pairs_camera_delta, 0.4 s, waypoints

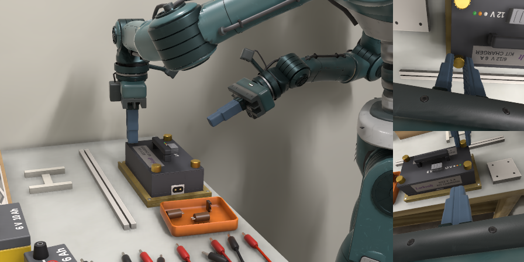R 38 -24 1231, -83 52 -18, -38 -30 87, 0. L -133 9 1196, -3 95 32, 20 31 -93, 16. Base. Camera 451, 3 -95 -30

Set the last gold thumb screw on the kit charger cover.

R: position x=+0 y=+0 z=+0 grip=+1 | L: position x=+1 y=-1 z=-1 rotation rx=-1.3 ry=+49.0 rz=+16.7 grip=-6
